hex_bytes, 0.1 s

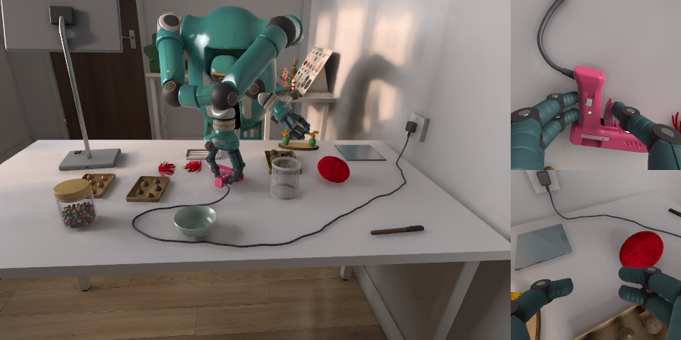R 192 342 1014, 79 56 -25, -30 -1 -95, 48, tips 0 -33 129, 12 32 131, -12 32 130. L -77 418 825, 0 100 1, -87 0 50, 36, tips 0 26 146, 12 -27 147, -12 -27 147. Base. Camera 452, 1 43 90, 100 -3 0

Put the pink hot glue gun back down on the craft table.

8008008008008008009E48008008008008008008008008008007FF822800800800D4D800800800800800800800800800800800800
